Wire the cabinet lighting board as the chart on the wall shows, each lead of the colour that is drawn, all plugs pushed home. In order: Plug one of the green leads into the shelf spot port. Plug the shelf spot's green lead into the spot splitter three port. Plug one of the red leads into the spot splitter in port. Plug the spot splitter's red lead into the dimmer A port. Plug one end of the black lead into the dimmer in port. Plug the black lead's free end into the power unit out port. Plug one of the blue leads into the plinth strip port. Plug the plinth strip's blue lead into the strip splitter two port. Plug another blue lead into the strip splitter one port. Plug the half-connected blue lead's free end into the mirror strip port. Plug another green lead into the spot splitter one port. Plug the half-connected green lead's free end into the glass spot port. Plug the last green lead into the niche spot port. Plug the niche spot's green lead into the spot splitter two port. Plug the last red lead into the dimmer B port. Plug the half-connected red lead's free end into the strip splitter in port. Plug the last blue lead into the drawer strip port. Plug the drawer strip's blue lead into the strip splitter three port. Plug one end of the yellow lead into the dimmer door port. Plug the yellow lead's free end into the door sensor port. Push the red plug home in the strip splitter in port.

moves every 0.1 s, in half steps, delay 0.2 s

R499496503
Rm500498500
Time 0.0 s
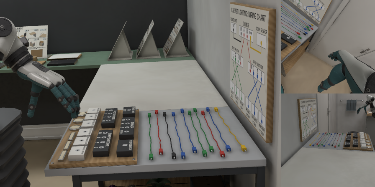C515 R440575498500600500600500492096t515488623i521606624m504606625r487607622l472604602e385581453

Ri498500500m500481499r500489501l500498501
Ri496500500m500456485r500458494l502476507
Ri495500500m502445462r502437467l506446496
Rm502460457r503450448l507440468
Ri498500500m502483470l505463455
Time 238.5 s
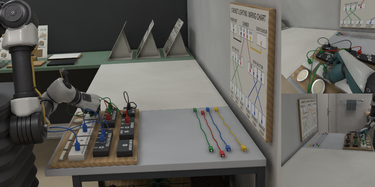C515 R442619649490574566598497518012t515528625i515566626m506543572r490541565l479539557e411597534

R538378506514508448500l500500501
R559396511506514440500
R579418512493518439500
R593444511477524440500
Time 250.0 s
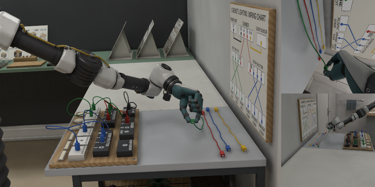C515 R538613581493558419600504494001t516536625i515559627m507545565r490542557l478542552e448563583

R469394520488518485500
R463376532484520474500t500509497i502489496
R460382544480516462500t500511497i502488496m500500499r500501499
R456408554477502453500t500512496i502487496m500500498l501500499
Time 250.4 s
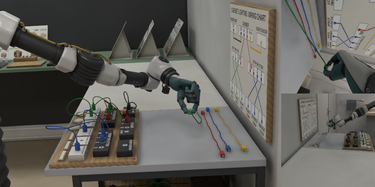C515 R535602583492556417599498489001t516536625i515559627m507545565r490542557l478542552e451561578

R454436561477486447500t501514495i502486495
R451464558478470444500t502515495i503485495
R447478553483460447500t502516495i503484494r500501499
R437488550490454448500
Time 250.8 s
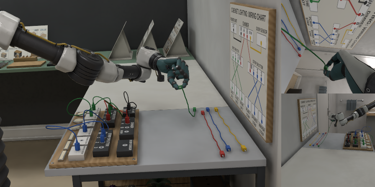C515 R528584593505545411594468489001t515536624i516558626m507545564r490543557l478542551e449562579

R429490551500450451500t502515495
R419492552511448454500
R410492551521446458500
R400494548532446465500
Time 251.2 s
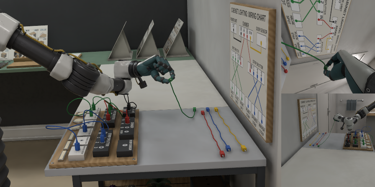C515 R519581604543531415577438517001t515536625i516558626m507545563r490543556l479542551e446569568

R395494546541448471500
R393496538548454481500
R394494531555458487500
R395494522560462496500
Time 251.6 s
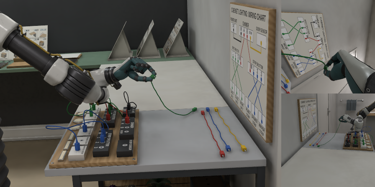C515 R503580614576530443552418526001t515536625i516558626m507545563r490543556l479542551e443572557

R398494517565464503500
R402496511565470509500
R407496508567474515500
R414496503565480521500
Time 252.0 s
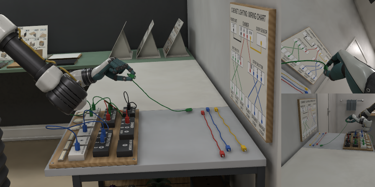C515 R484580620588541478543410505001t515536625i516558626m507545563r490543556l479542551e437577550

R420498503564484526500
R425502503565490532500t502511496i501489496m500500499
R429508504561496535500t502507498i500493498
R431516508559500541500t502508498m500500501r500499501
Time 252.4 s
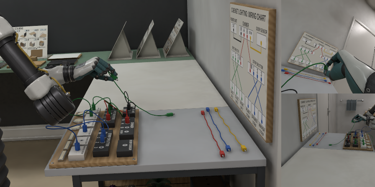C515 R467580622583555511556421475001t515536625i516558626m507545563r490543556l479542551e428584545

R433528513554506544500l500500501
R433548520550512550500m500500502
R433570522542520553500
R444594522534528549500
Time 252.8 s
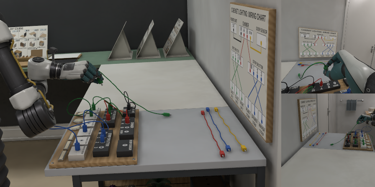C515 R454584624568564536572452450001t516536625i515559626m507545564r490542557l478542551e412594546

R456608520528534543500
R471606514521528529500t501509497i502490497
R480590509514518516500t501511496i502488496m500500499
R488570502506508506500t501512496i502487496r499501499l500500499
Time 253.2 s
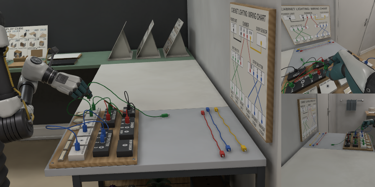C515 R443601628552573543571491430001t516536625i515559626m507545565r490542557l478542552e394601553

R494552500t501513495i502486495
R496528499t501509497i501490497m500500499
R498510501500500500500t500507498
Rm500500501r500499501l501500501
